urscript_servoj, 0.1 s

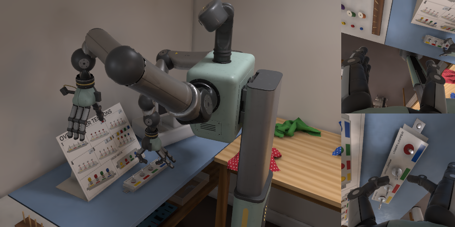R joints 84 18 -115 115 -67 -17 -13, 367 -55 54, 1 0 -100, -95 -31 -1, 35, tips 0 -27 129, 23 102 130, 0 26 131, -23 99 132. L joints 162 53 -141 121 -84 38 -128, 410 341 427, 0 0 -100, 0 -100 0, 126, tips 0 76 145, 23 -74 147, 0 -74 147, -23 -74 147. Torso joints 808. Base. Camera -312 1330 1047, 35 -83 -43, -92 -40 2
servoj([1.4683, 0.3058, -2.0109, 2.0007, -1.1730, -0.2911, -0.2262]) # right
rq_move(184) # right
set_thumb([0.000, -0.027, 0.129]) # right
set_index([0.023, 0.102, 0.130]) # right
set_middle([0.000, 0.026, 0.131]) # right
set_ring([-0.023, 0.099, 0.132]) # right
servoj([2.8276, 0.9295, -2.4536, 2.1185, -1.4602, 0.6599, -2.2334]) # left
rq_move(0) # left
set_thumb([0.000, 0.076, 0.145]) # left
set_index([0.023, -0.074, 0.147]) # left
set_middle([0.000, -0.074, 0.147]) # left
set_ring([-0.023, -0.074, 0.147]) # left
set_torso([0.808])
set_base([0.000, 0.000, 0.0000])

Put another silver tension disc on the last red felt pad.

servoj([1.5486, 0.3997, -1.9726, 2.1376, -1.2282, -0.2428, -0.1839]) # right
set_thumb([0.000, -0.028, 0.129]) # right
set_middle([0.000, 0.025, 0.130]) # right
set_ring([-0.023, 0.101, 0.130]) # right
servoj([2.8277, 0.9281, -2.4517, 2.1201, -1.4597, 0.6610, -2.2303]) # left
set_base([0.000, 0.000, 0.0002])
